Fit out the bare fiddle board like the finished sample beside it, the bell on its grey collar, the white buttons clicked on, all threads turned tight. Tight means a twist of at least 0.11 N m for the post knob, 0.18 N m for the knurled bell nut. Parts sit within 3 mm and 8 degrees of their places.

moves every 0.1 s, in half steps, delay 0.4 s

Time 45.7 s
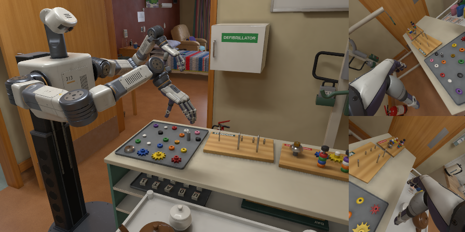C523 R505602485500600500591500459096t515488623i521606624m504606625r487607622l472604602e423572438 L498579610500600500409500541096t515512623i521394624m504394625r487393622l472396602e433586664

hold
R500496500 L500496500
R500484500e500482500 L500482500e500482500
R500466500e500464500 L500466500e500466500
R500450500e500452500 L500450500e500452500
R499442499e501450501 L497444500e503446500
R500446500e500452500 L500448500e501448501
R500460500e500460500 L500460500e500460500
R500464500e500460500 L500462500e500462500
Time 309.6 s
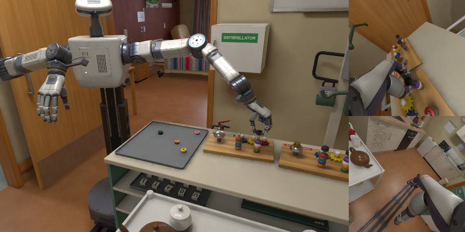C523 R393587468500600500495500400096t515488623i521606624m504606625r487607622l472604602e320557526 L594629503499600500409500541020t515472624i524437626m506436625r490457556l478458551e532545577

Le506522514
Le505518510
Le505518510
hold
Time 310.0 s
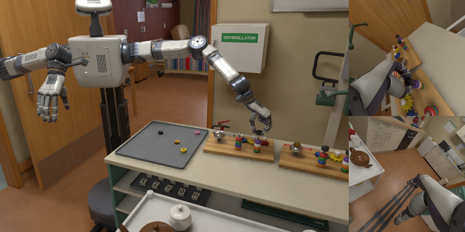C523 R393587468500600500495500400096t515488623i521606624m504606625r487607622l472604602e320557526 L594629503499600500409500541020t515472624i524437626m506436625r490457556l478458551e533548580

hold
hold
hold
hold
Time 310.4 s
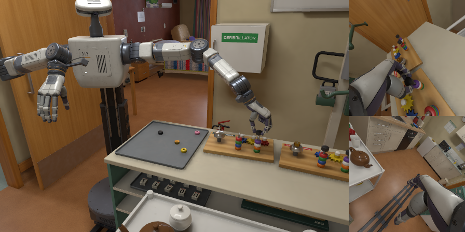C523 R393587468500600500495500400096t515488623i521606624m504606625r487607622l472604602e320557526 L594629503500600500409500541020t515472624i524437626m506436625r490457556l478458551e534552582

hold
L501502499
L503504497
L501506499e497492489
L500506500e497490492
L500506500e497492492
L500508500e497496494
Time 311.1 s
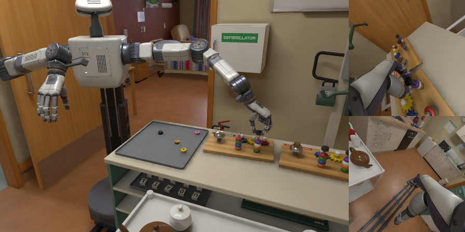C523 R393587468500600500495500400096t515488623i521606624m504606625r487607622l472604602e320557526 L594629503499600500409500541020t515472624i524437626m506436625r490457556l478458551e534552582

L500508500e497496494
L500508500e497494492
hold
hold
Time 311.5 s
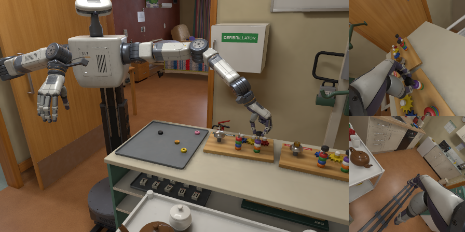C523 R393587468500600500495500400096t515488623i521606624m504606625r487607622l472604602e320557526 L594630503499600500409500541020t515472624i524437626m506436625r490457556l478458551e533551581

hold
hold
hold
L501474499e500488508
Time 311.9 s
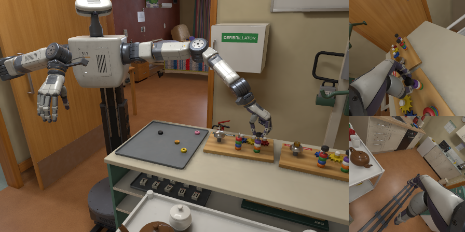C523 R393587468500600500495500400096t515488623i521606624m504606625r487607622l472604602e320557526 L594632503500600500409500541020t515472624i524437626m506437625r490457556l478458551e533550579

L501448499e504484520
L500432497499500499500t503487497m500504498
L497434497
L497448500
L499482501
L501504499
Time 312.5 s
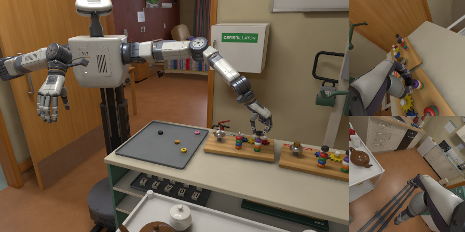C523 R394587467500600500495500400096t515488623i521606624m504606625r487607622l472604602e320557526 L594628503499600500409499541021t515473625i524438626m506437625r490457556l478458551e533549581

L501510499
hold
hold
L500496503
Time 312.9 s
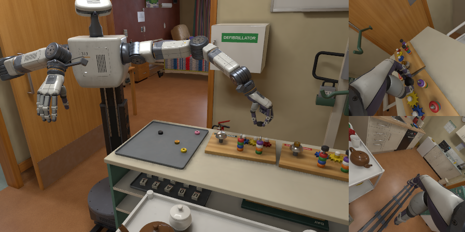C523 R393587468500600500495500400096t515488623i521606624m504606625r487607622l472604602e320557526 L594618503500600499409500541020t516472625i524437626m506437625r490457556l478458551e534548585

L504496504
L513492509500498500500
L523486516t501487496
L529480524500498500500
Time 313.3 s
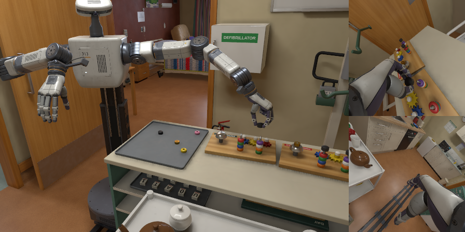C523 R393587468500600500495500400096t515488623i521606624m504606625r487607622l472604602e320557526 L594619503500600500409500541020t516472625i524437626m506437625r490457556l478458551e534548585

L531476531500496500500
L532478536
L532484536500496500500
L531492534500496500500e502512515
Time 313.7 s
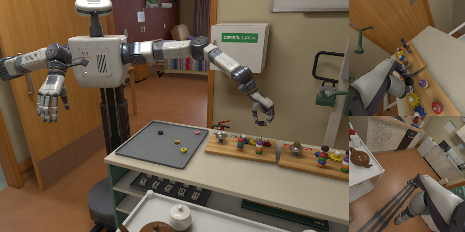C523 R393587467500600500495500400096t515488623i521606624m504606625r487607622l472604602e320557526 L596618505500600500408500540020t516472625i524437626m506437625r490457556l478458551e534549586

L527496530500494500500e500508511
L519500526e500508508
L514502521501496499500e500510508
L509502517501496499500e499512507
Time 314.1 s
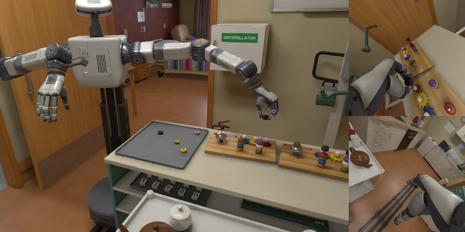C523 R393587468500600500495500400096t515488623i521606624m504606625r487607622l472604602e320557526 L603613512500600500408500538020t516472624i524437626m506436625r490457556l478458551e536552591

L506504511e500518508
L503502506e499524507
L501504501
L501506501500498500500
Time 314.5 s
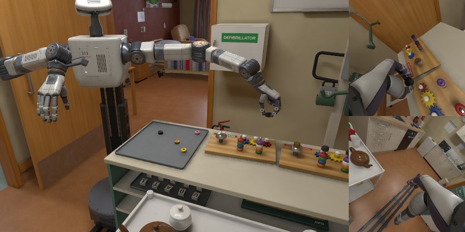C523 R393587468500600500495500400096t515488623i521606624m504606625r487607622l472604602e320557526 L607613517500600500406500535020t516472624i524437626m506436625r490457556l478458551e536554593

L502508504500496500500e492588500
L497516506500496500500e486632495
L487528491499496501500e474650476
L475534474e466628455
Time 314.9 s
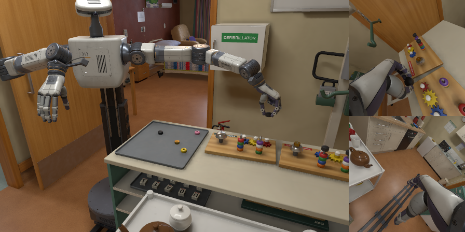C523 R393587468500600500495500400096t515488623i521606624m504606625r487607622l472604602e320557526 L608614519500600500406500534020t516472624i524437626m506436625r490457556l478458551e536557594

L469528466e466590452
L465518462501498499500e467566450
L463510458e467552447
L464502456e470538450
